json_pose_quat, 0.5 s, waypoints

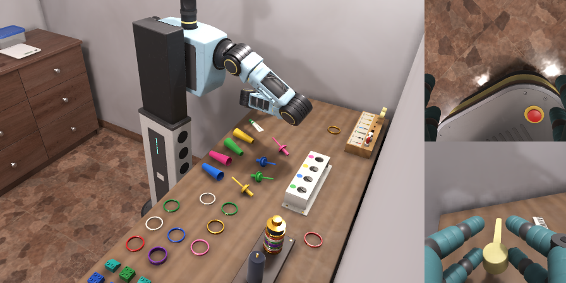R 413 -207 867, 96 -6 -27, -8 -100 -3, 19, tips 19 -18 131, 19 18 131, -19 20 131, -19 -19 131. L 145 252 429, -8 23 -97, 82 -54 -19, 112, tips 19 66 131, 19 -66 131, -19 -66 131, -19 66 131. Base. Camera -891 -974 1665, 60 54 -59, 67 -74 0
{"right": {"position": [0.413, -0.207, 0.867], "rotation": [0.010, 0.797, -0.039, 0.603], "gripper": 0.019, "thumb": [0.019, -0.018, 0.131], "index": [0.019, 0.018, 0.131], "middle": [-0.019, 0.020, 0.131], "ring": [-0.019, -0.019, 0.131]}, "left": {"position": [0.145, 0.252, 0.429], "rotation": [0.119, -0.876, -0.467, -0.019], "gripper": 0.112, "thumb": [0.019, 0.066, 0.131], "index": [0.019, -0.066, 0.131], "middle": [-0.019, -0.066, 0.131], "ring": [-0.019, 0.066, 0.131]}, "base": [0.000, 0.000, 0.000]}

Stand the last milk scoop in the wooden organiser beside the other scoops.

{"right": {"position": [0.412, -0.231, 0.877], "rotation": [-0.145, 0.826, -0.113, 0.533], "gripper": 0.020, "index": [0.019, 0.017, 0.131], "middle": [-0.019, 0.010, 0.128], "ring": [-0.019, -0.009, 0.128]}, "left": {"position": [0.144, 0.252, 0.429]}}
